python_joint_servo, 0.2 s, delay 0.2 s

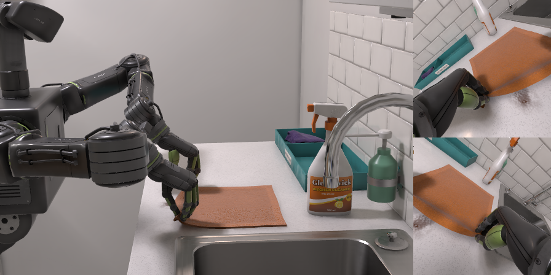R joints 101 41 -101 138 -129 86 -75, 399 -98 943, 7 7 -99, 100 -5 7, 0, tips 16 34 124, 22 48 125, 5 47 125, -13 47 122, -28 49 109. L joints 109 44 -110 136 52 -75 100, 411 111 942, 6 -7 -100, -100 3 -6, 0, tips 16 -36 126, 22 -50 126, 4 -50 125, -12 -47 122, -28 -49 109. Torso joints 371. Base. Camera 385 -1323 1438, 6 97 -25, 100 -6 -2
right.servo_j([1.755, 0.716, -1.758, 2.405, -2.243, 1.500, -1.311])
right.gripper.move(0.000)
right.move_thumb(0.016, 0.034, 0.124)
right.move_index(0.022, 0.048, 0.125)
right.move_middle(0.005, 0.047, 0.125)
right.move_ring(-0.013, 0.047, 0.122)
right.move_little(-0.028, 0.049, 0.109)
left.servo_j([1.900, 0.768, -1.923, 2.375, 0.915, -1.301, 1.741])
left.gripper.move(0.000)
left.move_thumb(0.016, -0.036, 0.126)
left.move_index(0.022, -0.050, 0.126)
left.move_middle(0.004, -0.050, 0.125)
left.move_ring(-0.012, -0.047, 0.122)
left.move_little(-0.028, -0.049, 0.109)
torso.move(0.371)
base.move(0.000, 0.000, 0.000)

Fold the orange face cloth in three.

right.servo_j([1.807, 0.719, -1.701, 2.232, -2.091, 1.429, -1.490])
right.move_thumb(0.017, 0.051, 0.118)
right.move_index(0.020, 0.038, 0.120)
right.move_middle(0.005, 0.043, 0.122)
left.servo_j([1.964, 0.742, -1.888, 2.190, 1.106, -1.220, 1.554])
left.move_thumb(0.017, -0.059, 0.117)
left.move_index(0.020, -0.039, 0.121)
left.move_middle(0.004, -0.044, 0.122)
left.move_ring(-0.012, -0.048, 0.122)
